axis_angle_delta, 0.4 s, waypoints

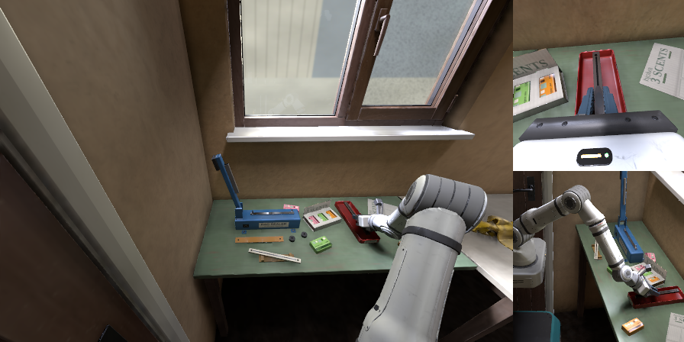R 709 -248 45, 79 17 -59, 20 -98 0, 16. Camera 13 163 688, 85 13 -51, 15 -99 0

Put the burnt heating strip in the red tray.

position: 0.1 0.0 -1.1; rotation: 0.51 0.63 -0.59 0.8; gripper: 1.1
